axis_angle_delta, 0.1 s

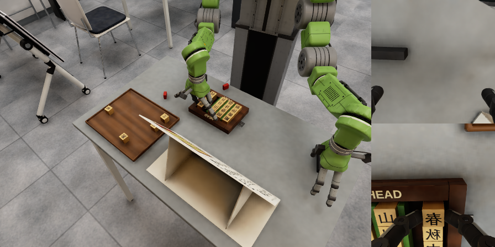R 391 -81 44, -2 0 -100, -15 -99 0, 126, tips 18 -100 131, 18 104 128, -18 19 148, -18 -19 148. L 474 406 62, 0 -1 -100, 97 25 0, 126, tips 18 99 131, 18 -103 128, -18 -68 146, -18 68 146. Base. Camera 986 284 782, -51 -38 -77, -53 85 -6

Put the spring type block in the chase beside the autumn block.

right position: -0.1 0.0 -0.3; rotation: -0.27 -0.96 0.00 2.1; thumb: 0.0 0.0 0.0; index: 0.0 0.0 0.0; middle: 0.0 -0.8 -0.2; ring: 0.0 0.8 -0.2
left position: -0.1 0.0 0.1; rotation: 0.69 -0.70 0.18 0.1; thumb: 0.0 0.0 0.0; index: 0.0 0.0 0.0; middle: 0.0 0.0 0.0; ring: 0.0 -0.1 0.0
base: 0.0 0.0 0.0
